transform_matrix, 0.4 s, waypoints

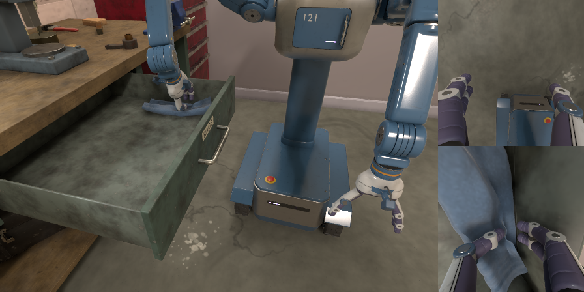R 319 -415 656, -55 -2 -83, -83 -2 55, 20, tips 0 -19 145, 12 18 147, -12 18 147. L 589 176 539, 5 -1 -100, 1 -100 1, 126, tips 0 75 145, 12 -74 147, -12 -74 147. Camera 1103 -30 1085, -76 -26 -59, -30 95 -3
right matrix: 0.025 -0.832 -0.554 0.319 -1.000 -0.018 -0.017 -0.415 0.004 0.554 -0.832 0.656; gripper: 0.020; thumb: 0.000 -0.019 0.145; index: 0.012 0.018 0.147; middle: -0.012 0.018 0.147
left matrix: 0.999 0.008 0.050 0.589 0.008 -1.000 -0.006 0.176 0.050 0.007 -0.999 0.539; gripper: 0.126; thumb: 0.000 0.075 0.145; index: 0.012 -0.074 0.147; middle: -0.012 -0.074 0.147

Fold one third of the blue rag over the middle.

right matrix: 0.024 -0.940 -0.340 0.365 -1.000 -0.021 -0.012 -0.423 0.004 0.340 -0.940 0.728; gripper: 0.021; thumb: 0.000 -0.020 0.146; middle: -0.012 0.018 0.146
left matrix: 0.999 0.009 0.050 0.589 0.009 -1.000 -0.005 0.176 0.050 0.005 -0.999 0.539
